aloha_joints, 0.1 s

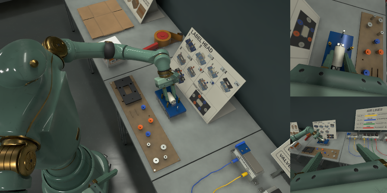R joints 13 69 33 125 -96 83 -37, 416 -321 1262, 64 65 -41, 73 -68 6, 110. L joints 51 39 -38 81 -131 89 -68, 580 231 937, 26 -49 -83, -89 -45 -1, 31. Torso joints 356. Base. Camera 473 -530 2000, -2 58 -81, 100 3 0
[0.890, 0.679, -0.669, 1.416, -2.292, 1.554, -1.180, 0.28, 0.232, 1.202, 0.576, 2.184, -1.677, 1.444, -0.651, 1.00, 0.356, 0.000, 0.000, 0.000]

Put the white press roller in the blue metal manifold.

[0.889, 0.677, -0.670, 1.413, -2.291, 1.551, -1.182, 0.00, 0.232, 1.203, 0.575, 2.183, -1.677, 1.444, -0.651, 1.00, 0.356, 0.000, 0.000, 0.000]
